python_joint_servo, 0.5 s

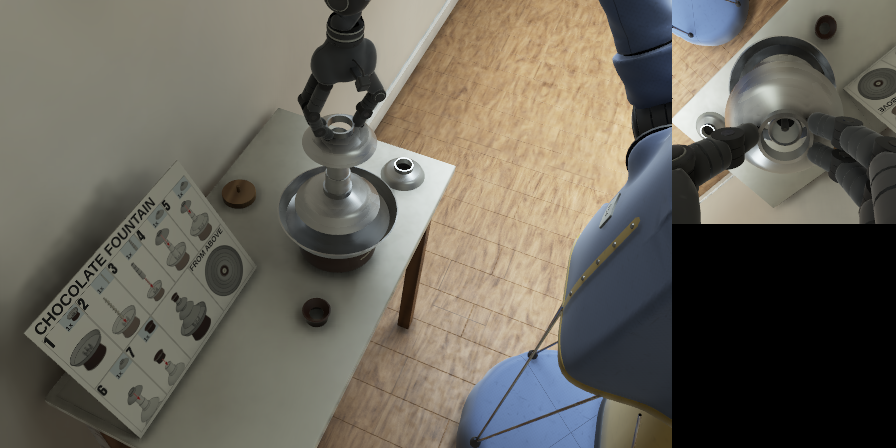R joints 144 19 -116 106 -69 45 136, 655 -8 367, 2 0 -100, 78 62 2, 43, tips 0 -34 176, 15 31 178, -15 33 178. Torso joints 458. Base. Camera 383 846 1169, 20 -60 -77, -95 -32 1
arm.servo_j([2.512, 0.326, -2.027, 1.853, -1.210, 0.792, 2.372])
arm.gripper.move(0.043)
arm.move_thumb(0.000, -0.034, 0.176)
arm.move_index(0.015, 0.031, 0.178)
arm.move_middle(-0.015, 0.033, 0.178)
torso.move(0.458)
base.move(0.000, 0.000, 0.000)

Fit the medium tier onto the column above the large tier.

arm.servo_j([2.470, 0.338, -2.039, 1.901, -1.160, 0.722, 2.422])
arm.gripper.move(0.029)
arm.move_thumb(0.000, -0.021, 0.172)
arm.move_index(0.015, 0.020, 0.175)
arm.move_middle(-0.015, 0.022, 0.176)
